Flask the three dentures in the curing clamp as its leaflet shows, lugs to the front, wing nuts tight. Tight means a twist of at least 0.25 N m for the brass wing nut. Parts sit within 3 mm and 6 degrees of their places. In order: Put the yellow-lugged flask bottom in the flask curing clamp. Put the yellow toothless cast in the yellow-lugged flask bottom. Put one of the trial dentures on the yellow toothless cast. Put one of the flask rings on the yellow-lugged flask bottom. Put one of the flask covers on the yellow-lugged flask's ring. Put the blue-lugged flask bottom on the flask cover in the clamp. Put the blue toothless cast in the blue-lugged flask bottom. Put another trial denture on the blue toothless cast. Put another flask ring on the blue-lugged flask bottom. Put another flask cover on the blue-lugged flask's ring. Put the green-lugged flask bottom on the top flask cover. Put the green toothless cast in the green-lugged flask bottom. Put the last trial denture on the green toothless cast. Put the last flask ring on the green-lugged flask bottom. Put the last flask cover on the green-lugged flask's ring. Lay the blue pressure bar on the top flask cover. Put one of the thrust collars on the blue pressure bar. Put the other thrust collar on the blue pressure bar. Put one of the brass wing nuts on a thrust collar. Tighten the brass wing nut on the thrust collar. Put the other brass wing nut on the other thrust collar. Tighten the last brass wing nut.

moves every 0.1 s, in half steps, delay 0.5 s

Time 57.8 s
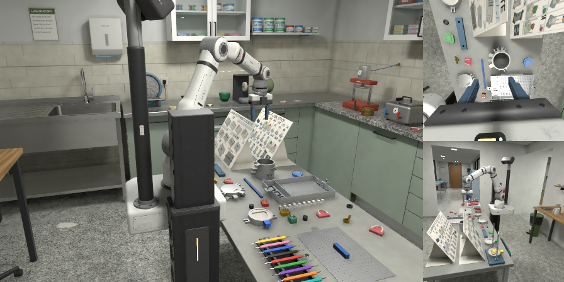C518 R566598648500600500595500532066e508509583

hold
R516510482501520499500 B500500500
R535522459503540497500
R554530436506560497500
R565536424506576497500
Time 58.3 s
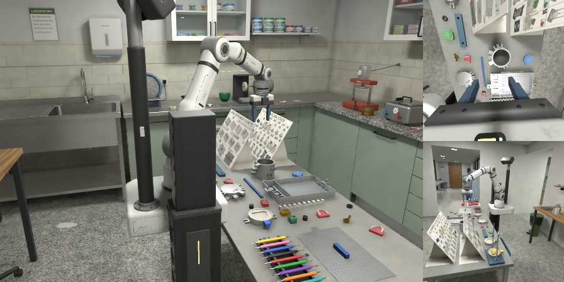C518 R566598646500600500595500532066e508509581

R569538414506582497500
R569538411508582497500
R566536408508584497500
R565534410508584500500
R565534410508582500500
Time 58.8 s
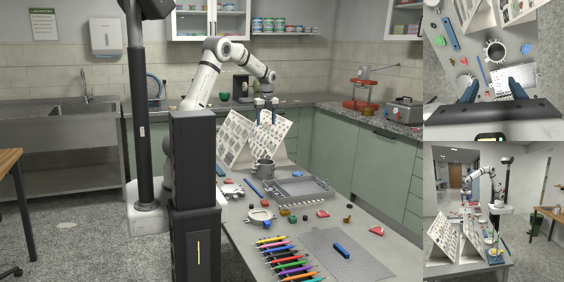C518 R573602638501600501600499505066e511508577

R565534407510582498500
R563536406511582500500
R563536409513582501500
R565538410513582501500
R563538409513582504500
